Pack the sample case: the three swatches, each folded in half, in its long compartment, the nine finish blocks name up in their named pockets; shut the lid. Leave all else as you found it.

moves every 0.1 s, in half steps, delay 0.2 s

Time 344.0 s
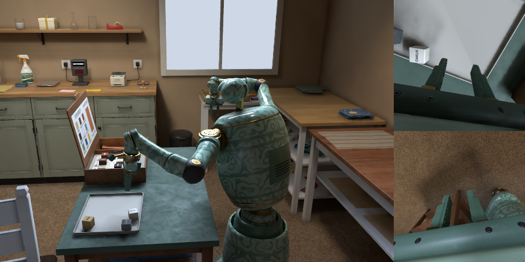C520 R531671803505598517596499473030e601618787 L428685581483598496473500596044e501652554

L533522432500496500500e548528497
L527530440500496500500e540530499
L521534457e531532502
L513530472499498499500e518530502
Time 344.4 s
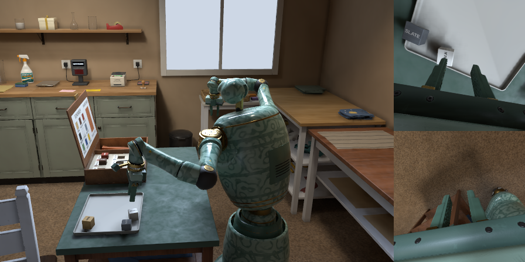C520 R531671803505598517596499473030e601618787 L435690567483598495470499595044e511658553

L506520486
L503510494
hold
hold
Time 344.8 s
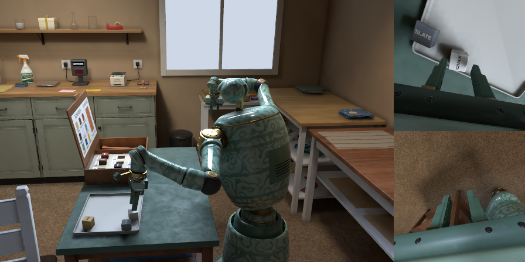C520 R531671803505598517596499473030e601618787 L436695563483598495469500595044e514663554

hold
L500508500500498500500
L499520499500496500500
L499528499500496500500
L500530500
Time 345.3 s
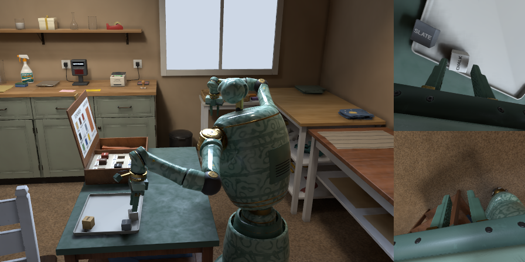C520 R531671803505598517596499473030e601618787 L436697563484598494467500595044e514664554

L500524500e504524504
L500516500
hold
hold
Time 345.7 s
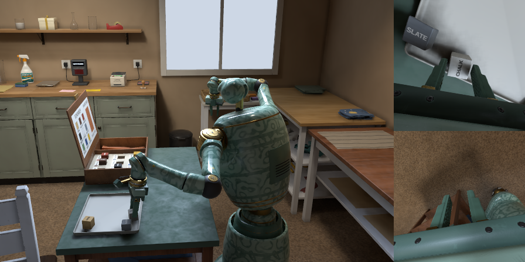C520 R531671803505598517596499473030e601618787 L436703563484598494467500594044e514668555

hold
L501500499500500500482
hold
hold
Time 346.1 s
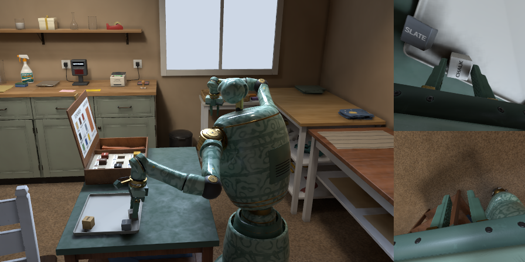C520 R531671803505598517596499473030e601618787 L436703563484598494467500594036e514668555

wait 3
L500480500
L500458500
L497438511500502500500e486460494
L493428522500504500500
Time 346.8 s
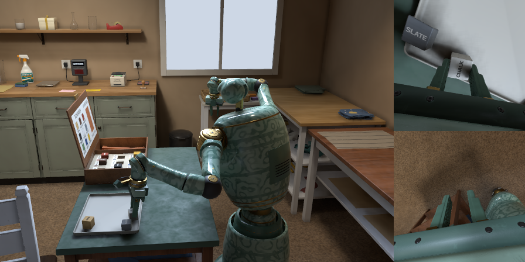C520 R531671803505598517596499473030e601618787 L436700563484598494467500594035e514664554

L488440538500504500500
L483456550500506500500
L480470558500506500500e466472501
L480476564501504501500e459478505
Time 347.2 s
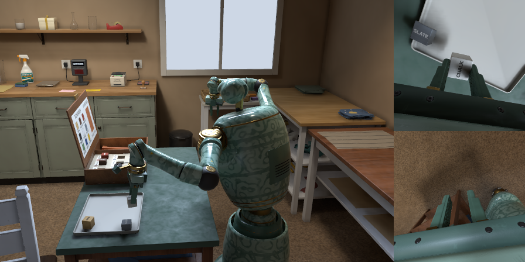C520 R531671803505598517596499473030e601618787 L434687569483598494469500595035e509653553

L478480568501504501500e457476506
L477482572501506499500e447476510
L475486579501506499500e440478514
L473486584501506501500e438480518
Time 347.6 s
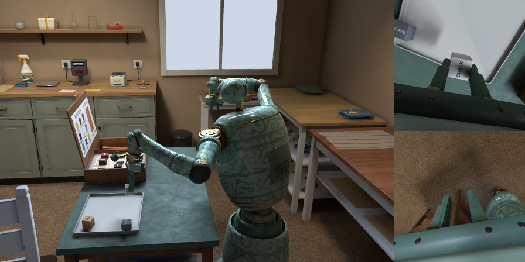C520 R531671803505598517596499473030e601618787 L429682583483598495473500596035e499648555

L473488584e437482522
L472490585500504500500e431488528
L473492584500506500500e429494532
L473494584501506501500e430498536
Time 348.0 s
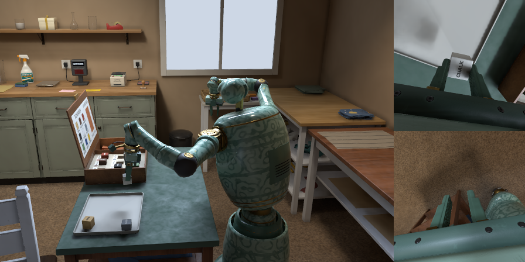C520 R531671803505598517596499473030e601618787 L424679602483598496476500597035e484644560

L475496582501506501500e431502540
L475498579500506500500e433508545
L475498579500506500500
L476498578501506501500
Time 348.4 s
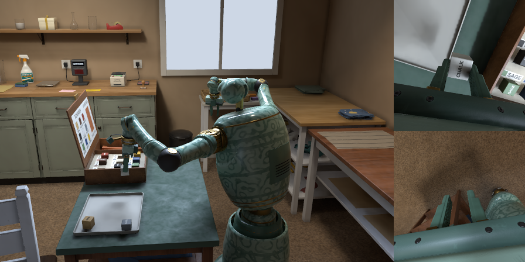C520 R531671803505598517596499473030e601618787 L418678620483599497481500598035e468644569

L475498577501506501500
L475498577501508501500
L476498578500508503500
L476500578499506501500
